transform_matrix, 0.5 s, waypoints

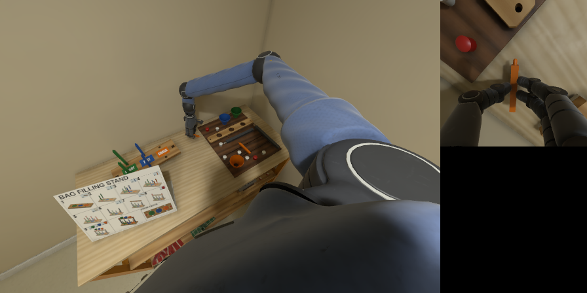R 853 -254 47, 5 4 -100, -67 75 -1, 8, tips 0 -16 176, 15 15 178, -15 15 178. Base. Head -31 53. Camera 122 -46 867, 51 -31 -80, -52 -85 0
matrix: -0.744 -0.667 0.052 0.853 -0.666 0.745 0.036 -0.254 -0.063 -0.008 -0.998 0.047; gripper: 0.008; thumb: 0.000 -0.016 0.176; index: 0.015 0.015 0.178; middle: -0.015 0.015 0.178
base: 0.000 0.000 0.000
head: -0.548 0.923

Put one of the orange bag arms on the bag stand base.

matrix: -0.938 -0.345 0.016 0.811 -0.327 0.901 0.284 -0.221 -0.113 0.261 -0.959 0.138; gripper: 0.000; thumb: 0.000 0.002 0.169; index: 0.015 0.002 0.173; middle: -0.015 0.002 0.172
